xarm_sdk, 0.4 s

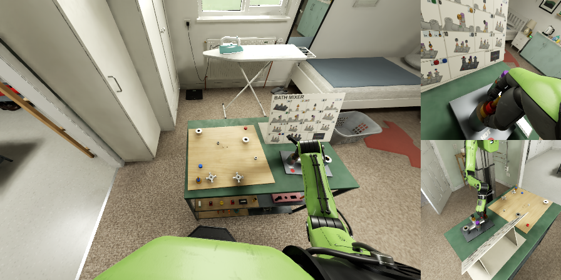R 552 -418 85, 10 7 -99, 54 -84 0, 12, tips 9 28 125, 19 65 126, 7 44 70, -10 42 62. Base. Camera 124 6 734, 60 5 -80, 9 -100 0
arm.set_servo_cartesian([551.5, -418.1, 84.7, -180.0, -7.0, 32.9])
arm.set_gripper_position(104)
arm.move_thumb(9.3, 27.7, 124.8)
arm.move_index(19.5, 65.0, 125.6)
arm.move_middle(6.6, 43.8, 69.7)
arm.move_ring(-10.0, 41.7, 61.9)
base.move(0.0, 0.0, 0.0)

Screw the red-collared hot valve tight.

arm.set_servo_cartesian([551.4, -417.5, 84.6, -180.0, -6.9, 32.8])
arm.set_gripper_position(116)
arm.move_thumb(14.5, 24.5, 124.1)
arm.move_index(14.7, 69.6, 125.5)
arm.move_middle(6.6, 43.8, 68.9)
arm.move_ring(-9.9, 41.6, 61.6)
